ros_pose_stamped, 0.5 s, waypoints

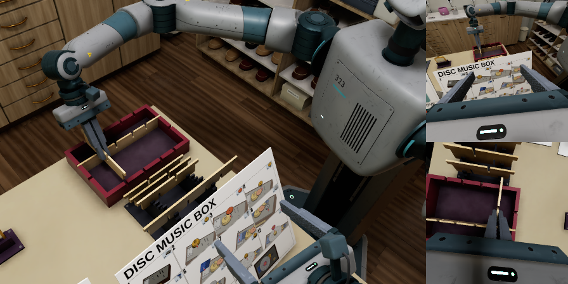R 678 -282 90, -12 39 -91, 96 29 0, 4. L 518 173 321, 1 -86 -51, -99 -8 11, 128. Camera 759 383 906, -35 -54 -77, -88 47 7
right_pose: {position: {x: 0.6782, y: -0.2818, z: 0.0895}, orientation: {x: -0.583, y: -0.785, z: -0.124, w: 0.167}}
right_gripper: {position: 0.0038}
left_pose: {position: {x: 0.5178, y: 0.1728, z: 0.3206}, orientation: {x: 0.655, y: -0.570, z: 0.330, w: 0.370}}
left_gripper: {position: 0.1280}

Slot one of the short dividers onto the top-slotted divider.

right_pose: {position: {x: 0.6782, y: -0.2819, z: 0.0749}, orientation: {x: -0.584, y: -0.785, z: -0.124, w: 0.166}}
right_gripper: {position: 0.0000}
left_pose: {position: {x: 0.5180, y: 0.1726, z: 0.3205}, orientation: {x: 0.655, y: -0.570, z: 0.330, w: 0.369}}
